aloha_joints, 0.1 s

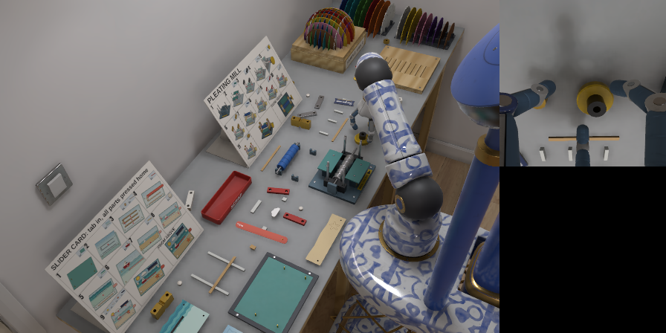R joints 39 55 -26 83 29 49 -137, 360 -449 40, 0 1 -100, 49 87 1, 76, tips 0 -46 147, 40 23 147, -40 23 146. Torso joints 579. Base. Camera -65 815 1290, 42 -54 -73, -84 -53 -9
[0.688, 0.967, -0.461, 1.453, 0.513, 0.851, -2.383, 0.53, 0.000, -0.046, 0.147, 0.040, 0.023, 0.147, -0.040, 0.023, 0.146, 0.579, 0.000, 0.000, 0.000]

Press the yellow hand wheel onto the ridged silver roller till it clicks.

[0.699, 0.994, -0.445, 1.453, 0.521, 0.819, -2.389, 0.53, 0.000, -0.046, 0.147, 0.040, 0.023, 0.147, -0.040, 0.023, 0.146, 0.579, 0.000, 0.000, 0.000]
